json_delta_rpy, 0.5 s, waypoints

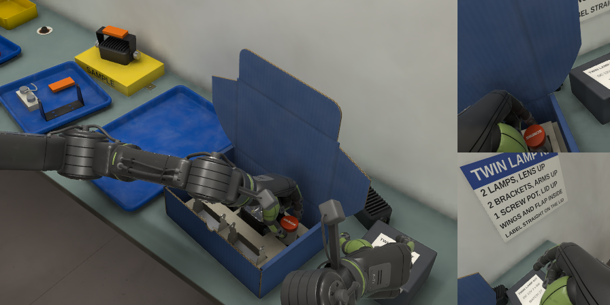R 645 -174 198, 43 72 -55, 86 -51 2, 46, tips 15 5 125, 15 88 125, 6 43 74, -10 40 66, -21 39 59. L 612 1 67, 26 -26 -93, -91 -39 -14, 16, tips 15 -25 124, 15 -67 125, 6 -45 63, -10 -42 56, -22 -42 51. Base. Camera 185 -591 913, 33 65 -68, 89 -45 1

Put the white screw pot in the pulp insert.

{"right": {"position": {"x": 0.0, "y": 0.1, "z": 0.0}, "rotation": {"roll": -0.1, "pitch": 0.0, "yaw": 0.0}, "thumb": {"thumb_x": -0.1, "thumb_y": 0.1, "thumb_z": 0.0}, "index": {"index_x": 0.5, "index_y": -0.5, "index_z": 0.0}, "middle": {"middle_x": 0.0, "middle_y": 0.0, "middle_z": 0.1}, "ring": {"ring_x": -0.1, "ring_y": 0.2, "ring_z": -0.6}, "little": {"little_x": 0.8, "little_y": 0.1, "little_z": -0.4}}, "left": {"position": {"x": 0.1, "y": -0.3, "z": -1.6}, "grip": 0.01, "thumb": {"thumb_x": 2.0, "thumb_y": -10.0, "thumb_z": -2.0}, "index": {"index_x": 1.4, "index_y": 10.6, "index_z": -2.5}, "middle": {"middle_x": 0.0, "middle_y": 0.8, "middle_z": 0.7}, "ring": {"ring_x": -0.2, "ring_y": -0.2, "ring_z": -0.1}, "little": {"little_x": 0.4, "little_y": 0.0, "little_z": -0.2}}, "base": {"forward": -0.1, "left": 0.1, "turn_left": 0.0}}
